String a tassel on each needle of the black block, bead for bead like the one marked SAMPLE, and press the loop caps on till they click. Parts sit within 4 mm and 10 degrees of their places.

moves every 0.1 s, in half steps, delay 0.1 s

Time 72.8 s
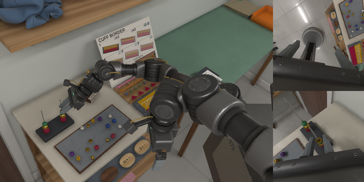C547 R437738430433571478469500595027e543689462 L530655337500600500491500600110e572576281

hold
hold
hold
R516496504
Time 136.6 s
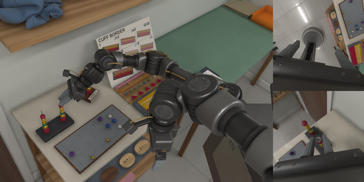C547 R440722431433571478469500595025e545680466 L530655337500600500491500600110e572576281

R571460520
R572438518500498500500
R568428514
R574460512498496499500
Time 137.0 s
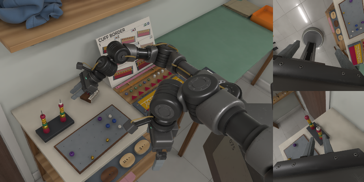C547 R455710435432570478469500595025e556673476 L530655337500600500491500600110e572576281

R583506513499496497500
R582548515501496498500
R572572516500496500500
R568586514
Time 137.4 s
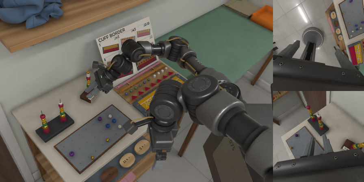C547 R472718438433571477467500594025e572670484 L530655337500600500491500600110e572576281

R568586514
R567582511500496500500
R567584511
R562584513
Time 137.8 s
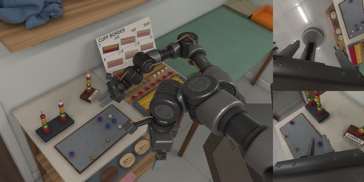C547 R486737440434571476465500594025e584667487 L530655337500600500491500600110e572576281

R553580512
R534566508
R514546503500498500500
R504524498
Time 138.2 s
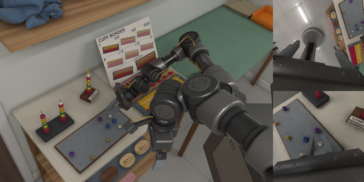C547 R494751442434571475464500593025e586668488 L530655337500600500491500600110e572576281

R501508498
hold
hold
R500514500
R500530500
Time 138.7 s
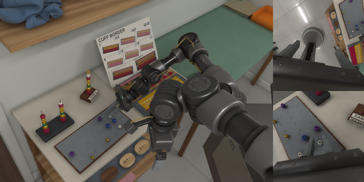C547 R494752442434571475464500593025e585669488 L530655337500600500491500600110e572576281

R501534498
R500528500
R501516498
hold
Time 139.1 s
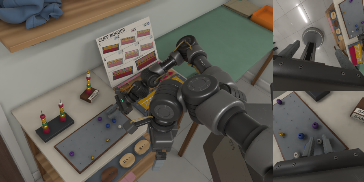C547 R494759442434571474464500593025e584673487 L530655337500600500491500600110e572576281

hold
R500500500500500500487
hold
hold
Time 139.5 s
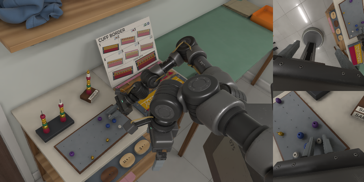C547 R494759442434571475464500593016e584673487 L530655337500600500491500600110e572576281

hold
hold
R500500500500500500495
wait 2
R500482500
R499462497
R490440490500504500500
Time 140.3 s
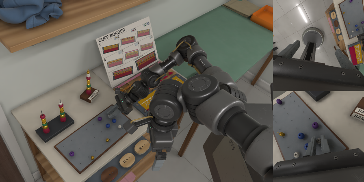C547 R494755442434571475464500593016e585671487 L530655337500600500491500600110e572576281

R476426477500506500500
R457432459500510500500
R438446444500514500500e445532483
R430454437500518500500
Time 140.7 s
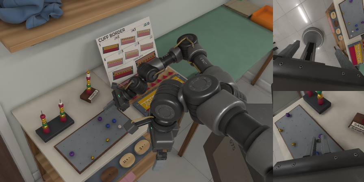C547 R486741434432571479471500596016e580672486 L531655337500600500491500600110e572576281

R427456438500518500500
R427458442500518500500
R424454447500518500500
R422454455501518498500
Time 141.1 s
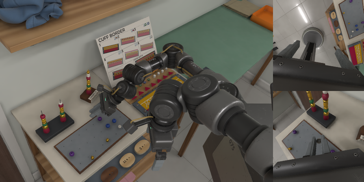C547 R470732422430570488484501599016e560681477 L530655337500600500491500600110e572576281

R416454461501518498500
R414456469502518501500
R413458475502518501500
R410456480500518500500
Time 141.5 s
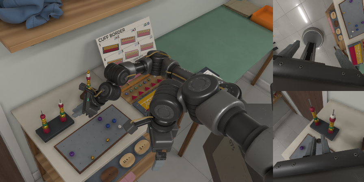C547 R451722415429571498497500600016e541681463 L530655337500600500491500600110e572576281

R409458482500516500500
R411462486500514500500
R418468490502512501500
R435478497502508501500
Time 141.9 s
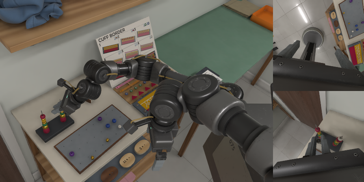C547 R432714412430571505508500600016e527676448 L530655337500600500491500600110e572576281

R455490502
R479498504
R494500503
hold
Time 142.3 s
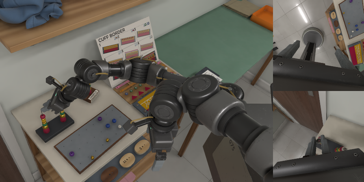C547 R426712412430571507509500600016e524675444 L530655337500600500491500600110e572576281

hold
R487502502
R476504502
R475508499
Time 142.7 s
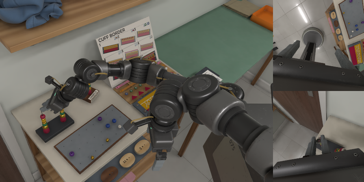C547 R423713412430571506509500600016e523674442 L530655337500600500491500600110e572576281

R481514501
R490516501
R498520499
R501528498
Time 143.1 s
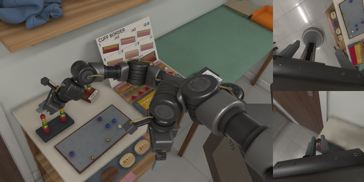C547 R420716412430571507509500600016e522676441 L530655337500600500491500600110e572576281

R502536501
R501532503
R500522500500502500510
R500510500
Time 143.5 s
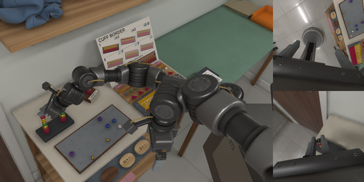C547 R420723413430571507510500600017e523679441 L530655337500600500491500600110e572576281

R500504500500500500500
hold
hold
hold
R517496498
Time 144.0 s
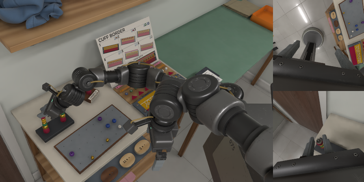C547 R420723413430571507510500600026e523679441 L530655337500600500491500600110e572576281

R537490496
R563484495500498500500
R582478494500496500500
R595472495500490500500
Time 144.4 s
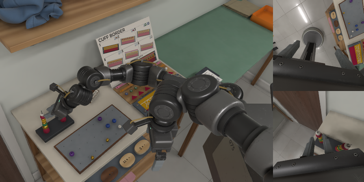C547 R433720412429571506508500600026e528680449 L530655337500600500491500600110e572576281

R600470495500486500500
R600468495500484500500e542476559
R600470495498484499500e544458560
R602480499499484497500e549450560
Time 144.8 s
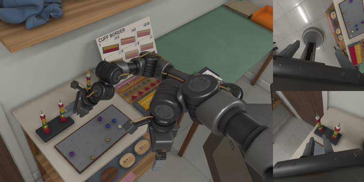C547 R454714410428570498497500600026e538675461 L530655337500600500491500600110e572576281

R605492502499482497500e558462556
R602512510499482497500e570486559
R599530520501484498500e581500560
R588548527500484500500e594508556
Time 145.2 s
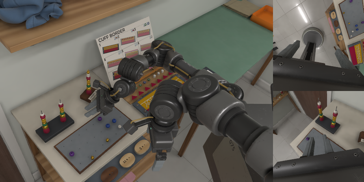C547 R476716412430570490485499599026e552671474 L530655337500600500491500600110e572576281

R580562530498484499500e604508555
R573570533498486499500
R570572531500486500500
R569570533500486500500
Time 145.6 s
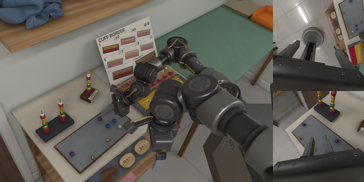C547 R492730419432571483475500597026e573672484 L530655337500600500491500600110e572576281

R568572534500488500500
R563572531499488502500
R555570529499490502500
R535558520500494500500
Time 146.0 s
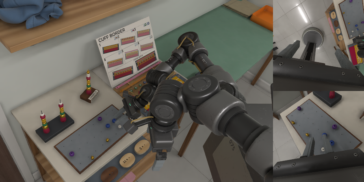C547 R506746425433571477467500594026e586667488 L530655337500600500491500600110e572576281

R516544509
R504526500
hold
hold
